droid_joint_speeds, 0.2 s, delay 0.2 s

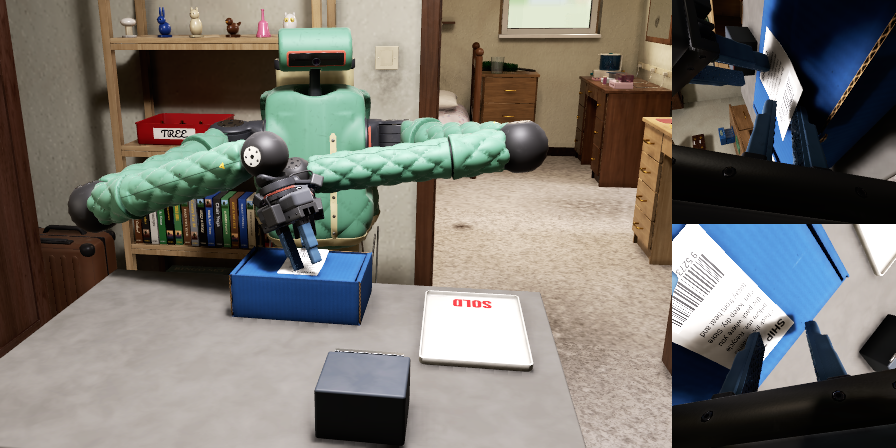R joints 83 31 -67 96 79 -82 104, 870 -18 110, 31 35 -88, 59 65 47, 41. L joints 100 27 -98 121 -146 97 2, 765 -18 105, 89 12 -44, -46 10 -88, 16. Torso joints 449. Base. Camera 2054 12 550, -95 2 -30, 3 100 -1

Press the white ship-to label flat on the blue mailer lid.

[0.00, 0.00, 0.00, 0.00, 0.00, 0.00, 0.00, 0.62, 0.41, -0.13, -0.21, 0.20, 0.35, 0.08, 0.37, 0.85, 0.004, 0.000, 0.000, 0.00]
